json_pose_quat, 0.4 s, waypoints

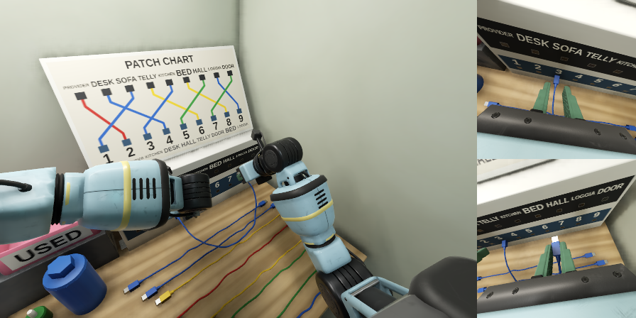R 608 -236 196, 65 18 -73, 27 -96 0, 15. L 590 -20 159, 64 20 -74, 28 -96 -1, 25. Base. Head -22 34. Camera 142 -33 602, 77 -31 -56, -37 -93 0
{"right": {"position": [0.608, -0.236, 0.196], "rotation": [0.050, -0.923, -0.126, -0.361], "gripper": 0.015}, "left": {"position": [0.590, -0.020, 0.159], "rotation": [0.056, -0.925, -0.130, -0.353], "gripper": 0.025}, "base": [0.000, 0.000, 0.000], "head": [-0.380, 0.592]}

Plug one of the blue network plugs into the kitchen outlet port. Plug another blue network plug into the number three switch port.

{"right": {"position": [0.601, -0.191, 0.196], "gripper": 0.000}, "left": {"position": [0.522, 0.023, 0.190], "rotation": [0.086, -0.912, -0.204, -0.345]}, "head": [-0.377, 0.597]}
